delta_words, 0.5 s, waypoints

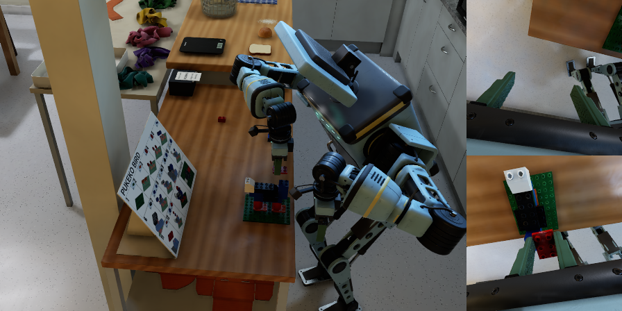R 159 992 1185, 1 100 0, 3 0 100, 31. L 261 990 930, 0 100 0, 9 0 100, 89. Base. Camera 1164, 1 62 78, 100 -1 0

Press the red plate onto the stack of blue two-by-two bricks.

R right 24 down 18 near 28 cw 4 close 30 L tipaway 0 B500500500
